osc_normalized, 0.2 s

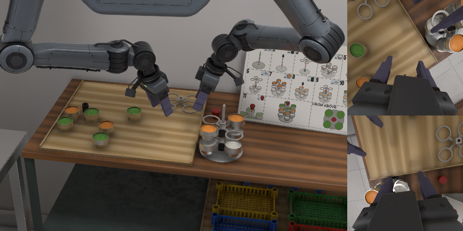R 255 -146 140, 4 34 -94, 99 -11 0, 63. L 204 -27 143, 21 -27 -94, -79 -61 0, 63. Base. Camera -1400 -122 1057, 86 3 -51, 4 -100 2

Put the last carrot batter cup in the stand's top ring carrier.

[-0.021, 0.259, -0.053, 0.000, 0.000, 0.000, -0.35, 0.104, 0.269, -0.055, 0.000, 0.000, 0.000, -0.34, 0.000, 0.000, 0.000]
